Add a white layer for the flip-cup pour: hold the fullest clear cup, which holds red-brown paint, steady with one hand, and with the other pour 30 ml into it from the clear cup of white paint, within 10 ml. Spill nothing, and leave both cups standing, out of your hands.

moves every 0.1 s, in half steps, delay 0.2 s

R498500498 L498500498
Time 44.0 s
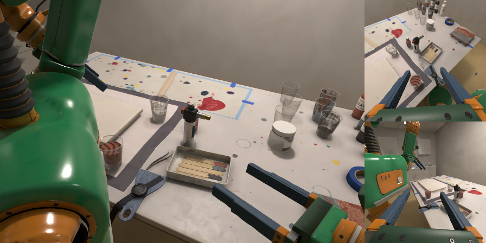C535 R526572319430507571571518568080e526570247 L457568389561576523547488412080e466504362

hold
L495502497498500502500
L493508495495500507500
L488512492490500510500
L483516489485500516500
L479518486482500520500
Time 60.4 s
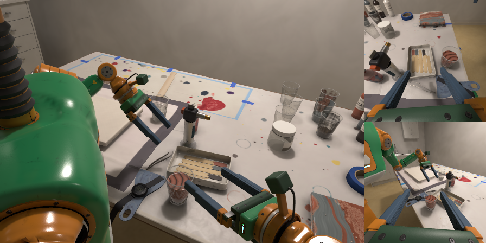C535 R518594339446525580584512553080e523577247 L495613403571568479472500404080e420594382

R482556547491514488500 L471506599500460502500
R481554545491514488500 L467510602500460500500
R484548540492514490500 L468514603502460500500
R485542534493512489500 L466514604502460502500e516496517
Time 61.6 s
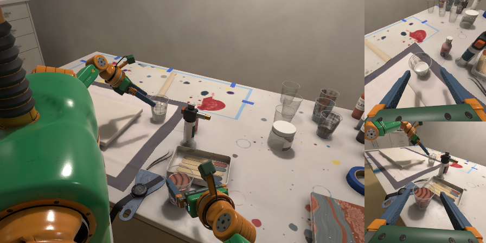C535 R510618360470543585594501533080e526580259 L478617463566567534546499411080e426588393

hold
hold
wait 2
R499500496 L500498498
hold
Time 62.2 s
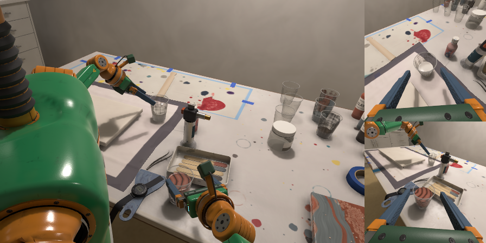C535 R510618360470544585594500533080e526580259 L477617465565567537549500413080e426587393

hold
L499498496
hold
L499500496
R498508498 L503508497
R496522501 L508518500
R493542506 L515534503
R492556512 L524548505
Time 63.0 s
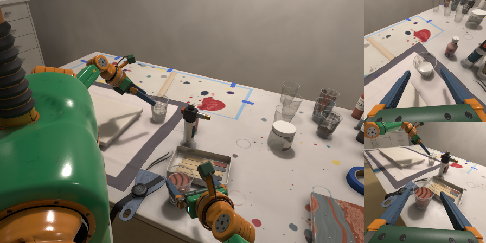C535 R509619360470544585594500533080e525581260 L478619465565567537549500413080e427588393

R490558519 L530554508
R487552525 L533550511
R487540532498502500500 L531542512
R487528534498502500497 L529532512500500500497
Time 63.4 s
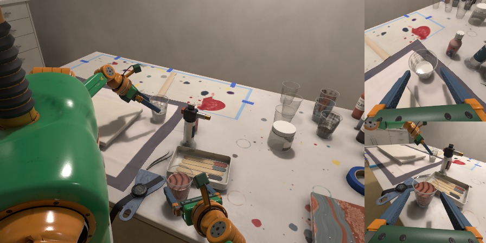C535 R508629363470543585594500534080e521588263 L482628467565567537550500413080e431589394

R490516527 L523520509
R493508516 L513510503500500500497
R497504505 L506504499
hold
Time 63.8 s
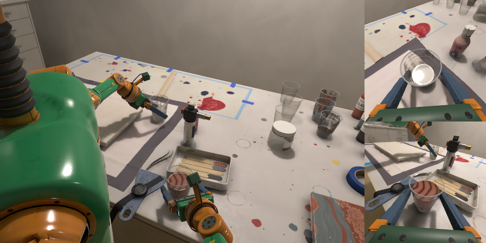C535 R505635370470544585594500533077e518592271 L488635471564567537550500414077e440587398

hold
hold
hold
R498500498502500500497 L498498500500500500497
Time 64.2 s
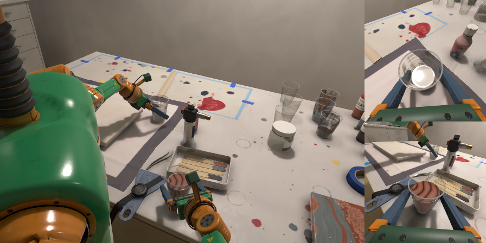C535 R505636371470544585594500533077e518592272 L489636471564567537550500414075e442587398

L495496505
R500498498500500500497 L497496503500500500497
hold
R499500496500500500497 L499498496500500500497
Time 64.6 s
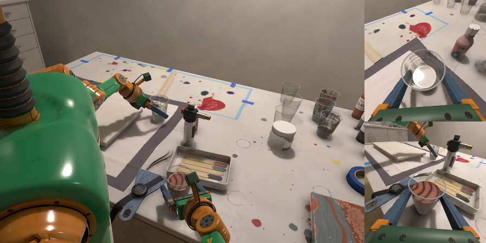C535 R505636371470544585594500533071e517593272 L488636472564567537550499414069e443585400

hold
R500498498500500500497 L499498494500500500497
R500498498
R498500498500500500497 L499498496502500500497
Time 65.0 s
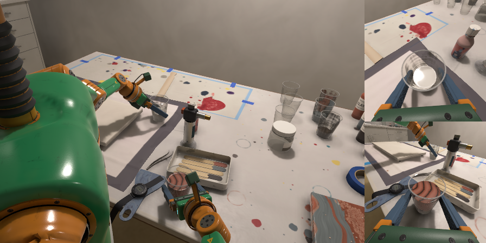C535 R505636371470544585594500533065e517593272 L488636472564567537550499414063e443585400

hold
R500500498500500500497
hold
L497498497500500500497
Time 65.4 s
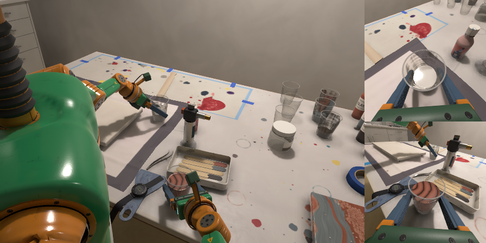C535 R505636371470544585594500533063e518593272 L488636472564567538550500414062e443585400

hold
R500500498500500500497 L499498496
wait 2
L499492496
L497482497
